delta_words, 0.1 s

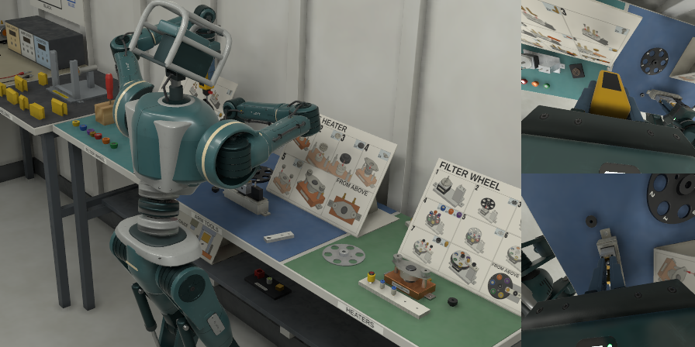R -75 1092 2414, -2 100 -1, 77 3 64, 8. L -179 875 2736, 1 100 0, 65 -1 -76, 42. Base. Camera 1193, 0 42 91, 100 -1 0

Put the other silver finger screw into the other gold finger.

R near 1 tipaway 0 open 10 L up 1 close 10 B500500500
